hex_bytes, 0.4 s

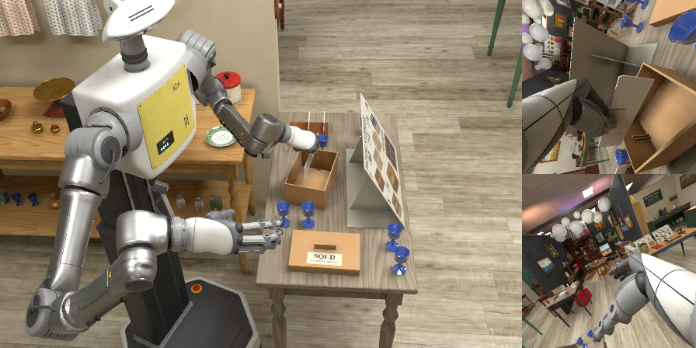R -64 828 799, 59 43 69, 79 -14 -59, 104, tips 9 -10 133, 25 112 135, 7 113 135, -11 113 131. L 103 1268 1541, 27 77 57, -93 6 36, 0, tips 18 -45 133, 18 -56 135, 7 -49 68, -11 -47 60. Base. Camera 2238, -4 66 75, 100 6 0

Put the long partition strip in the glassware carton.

8027FB7FD80080080000080080080080080080080080080080080080082B7E27DF81E81480CFFF800800800800800800800800800800800800800800800
